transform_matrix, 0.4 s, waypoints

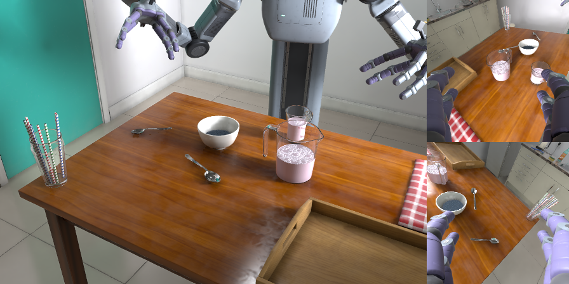R 500 -445 278, 79 28 -54, 51 -80 33, 151, tips 22 -87 176, 22 87 176, -22 87 176, -22 -87 176. L 587 267 265, 43 -76 -48, -90 -39 -19, 151, tips 22 88 176, 22 -88 176, -22 -88 176, -22 88 176. Camera 1759 96 741, -83 -22 -52, -25 97 -1
right matrix: 0.337 0.507 0.793 0.500 0.531 -0.798 0.284 -0.445 0.777 0.326 -0.538 0.278; gripper: 0.151; thumb: 0.022 -0.087 0.176; index: 0.022 0.087 0.176; middle: -0.022 0.087 0.176; ring: -0.022 -0.087 0.176
left matrix: 0.040 -0.902 0.431 0.587 -0.521 -0.386 -0.761 0.267 0.853 -0.194 -0.485 0.265; gripper: 0.151; thumb: 0.022 0.088 0.176; index: 0.022 -0.088 0.176; middle: -0.022 -0.088 0.176; ring: -0.022 0.088 0.176

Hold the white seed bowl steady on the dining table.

right matrix: 0.374 0.482 0.792 0.504 0.501 -0.824 0.264 -0.441 0.780 0.298 -0.550 0.275; gripper: 0.138; thumb: 0.022 -0.077 0.176; index: 0.022 0.077 0.176; middle: -0.022 0.077 0.176; ring: -0.022 -0.077 0.176
left matrix: 0.040 -0.902 0.431 0.589 -0.521 -0.386 -0.761 0.260 0.853 -0.194 -0.485 0.266; gripper: 0.139; thumb: 0.022 0.077 0.176; index: 0.022 -0.077 0.176; middle: -0.022 -0.077 0.176; ring: -0.022 0.077 0.176
